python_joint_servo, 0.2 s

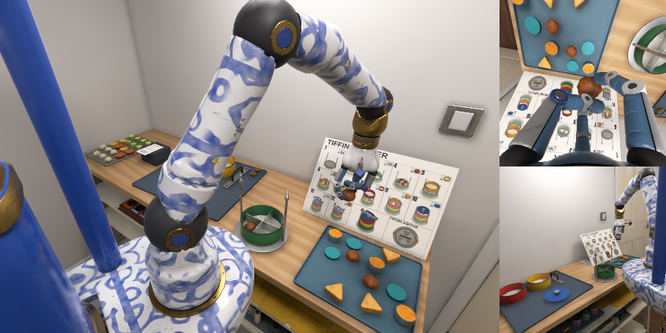R joints 19 24 9 99 -5 57 -95, 514 -93 243, 1 -1 -100, 5 100 -1, 37, tips 0 24 116, 23 14 147, -25 14 147. Torso joints 580. Base. Camera -55 -352 648, 54 68 -50, 78 -63 0
arm.servo_j([0.325, 0.412, 0.159, 1.722, -0.079, 1.001, -1.658])
arm.gripper.move(0.037)
arm.move_thumb(0.000, 0.024, 0.116)
arm.move_index(0.023, 0.014, 0.147)
arm.move_middle(-0.025, 0.014, 0.147)
torso.move(0.580)
base.move(0.000, 0.000, 0.000)

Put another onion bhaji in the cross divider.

arm.servo_j([0.235, 0.318, 0.168, 1.823, -0.068, 1.005, -1.464])
arm.gripper.move(0.022)
arm.move_thumb(0.000, 0.023, 0.116)
arm.move_index(0.015, 0.012, 0.144)
arm.move_middle(-0.016, 0.013, 0.144)
